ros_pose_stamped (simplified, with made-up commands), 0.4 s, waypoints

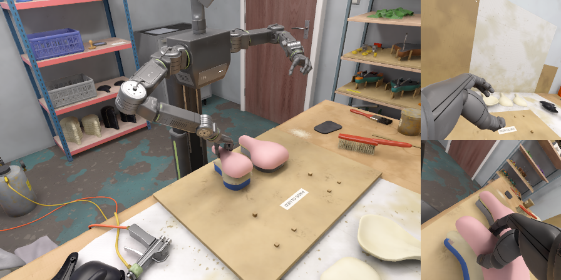R 354 -193 136, 6 0 -100, 10 99 0, 41, tips 14 11 104, 20 63 105, 5 66 105, -8 36 47, -19 35 43. L 478 169 426, 14 -85 -51, -97 0 -26, 51, tips 12 -7 105, 20 -70 106, 5 -71 105, -8 -34 55, -18 -33 50. Base. Camera 1063 -960 831, -62 60 -51, 72 69 -6
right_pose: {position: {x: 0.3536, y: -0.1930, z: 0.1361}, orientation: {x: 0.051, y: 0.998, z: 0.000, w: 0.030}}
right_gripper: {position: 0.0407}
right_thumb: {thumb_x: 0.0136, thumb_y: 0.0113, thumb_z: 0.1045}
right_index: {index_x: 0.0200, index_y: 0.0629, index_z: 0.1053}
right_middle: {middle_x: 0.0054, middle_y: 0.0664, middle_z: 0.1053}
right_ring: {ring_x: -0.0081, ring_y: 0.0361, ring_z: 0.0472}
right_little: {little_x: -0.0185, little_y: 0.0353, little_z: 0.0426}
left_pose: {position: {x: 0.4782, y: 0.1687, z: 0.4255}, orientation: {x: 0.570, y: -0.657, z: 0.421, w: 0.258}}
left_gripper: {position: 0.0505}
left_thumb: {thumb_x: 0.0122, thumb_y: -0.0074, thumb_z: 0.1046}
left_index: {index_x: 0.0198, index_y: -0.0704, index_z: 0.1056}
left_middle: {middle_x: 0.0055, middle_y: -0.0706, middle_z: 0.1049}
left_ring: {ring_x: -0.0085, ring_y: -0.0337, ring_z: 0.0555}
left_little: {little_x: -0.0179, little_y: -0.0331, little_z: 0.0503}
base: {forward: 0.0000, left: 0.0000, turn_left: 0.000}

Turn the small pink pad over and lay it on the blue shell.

right_pose: {position: {x: 0.3518, y: -0.1923, z: 0.1297}, orientation: {x: 0.045, y: 0.998, z: -0.002, w: 0.042}}
right_gripper: {position: 0.0257}
right_thumb: {thumb_x: 0.0138, thumb_y: 0.0264, thumb_z: 0.1025}
right_index: {index_x: 0.0197, index_y: 0.0559, index_z: 0.1041}
right_middle: {middle_x: 0.0050, middle_y: 0.0604, middle_z: 0.1034}
right_ring: {ring_x: -0.0082, ring_y: 0.0354, ring_z: 0.0471}
right_little: {little_x: -0.0183, little_y: 0.0353, little_z: 0.0425}
left_pose: {position: {x: 0.4779, y: 0.1687, z: 0.4257}, orientation: {x: 0.570, y: -0.657, z: 0.421, w: 0.258}}
left_gripper: {position: 0.0507}
left_thumb: {thumb_x: 0.0124, thumb_y: -0.0070, thumb_z: 0.1046}
left_index: {index_x: 0.0198, index_y: -0.0712, index_z: 0.1054}
left_middle: {middle_x: 0.0055, middle_y: -0.0707, middle_z: 0.1049}
left_ring: {ring_x: -0.0085, ring_y: -0.0337, ring_z: 0.0556}
left_little: {little_x: -0.0177, little_y: -0.0332, little_z: 0.0503}
base: {forward: -0.0002, left: -0.0002, turn_left: 0.000}
